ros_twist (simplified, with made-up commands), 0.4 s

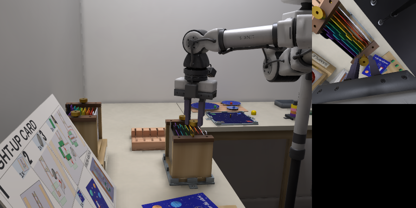R 512 247 195, 0 -1 -100, -97 25 0, 26. Base. Camera 455 1110 454, 19 -95 -24, -98 -19 1

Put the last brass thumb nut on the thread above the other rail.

twist: {linear: {x: 0.001, y: 0.000, z: 0.001}, angular: {x: -0.01, y: 0.02, z: 1.95}}
gripper: {position: 0.000}
cmd_vel: {linear: {x: 0.000, y: 0.000}, angular: {z: 0.000}}
